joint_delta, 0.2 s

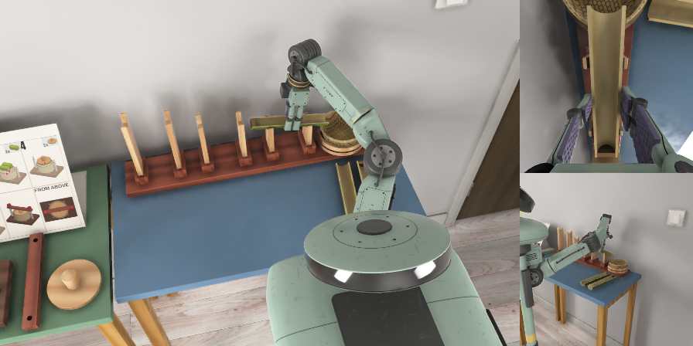R joints 38 116 -86 61 -60 102 119, 820 -8 159, -1 17 -99, -100 1 1, 43. Torso joints 618. Base. Camera -281 249 1341, 61 -8 -79, -19 -98 -5

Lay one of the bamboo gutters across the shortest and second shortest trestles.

R501498499503500498501515 B500500500
